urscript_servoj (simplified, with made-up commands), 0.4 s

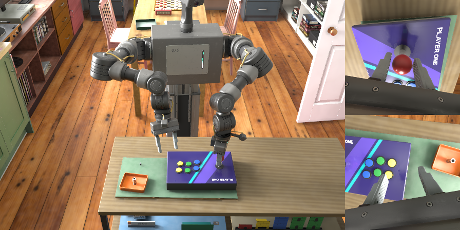R joints 107 22 -105 104 -68 -8 -25, 592 -127 177, 37 11 -92, 28 -96 0, 61. L joints 108 3 -129 76 -57 26 -127, 603 101 106, 0 0 -100, 93 -37 0, 43. Torso joints 782. Base. Camera 1668 -171 1149, -80 5 -60, 6 100 0
right: servoj([1.8617, 0.3918, -1.8305, 1.8124, -1.1955, -0.1341, -0.4329])
right: rq_move(114)
left: servoj([1.8822, 0.0518, -2.2496, 1.3197, -0.9932, 0.4591, -2.2216])
left: rq_move(155)
set_torso([0.782])
set_base([0.000, 0.000, 0.0000])

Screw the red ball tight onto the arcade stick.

left: servoj([1.7977, 0.0953, -2.0594, 1.2671, -1.1863, 0.3548, -1.3973])
set_base([0.000, 0.000, -0.0001])
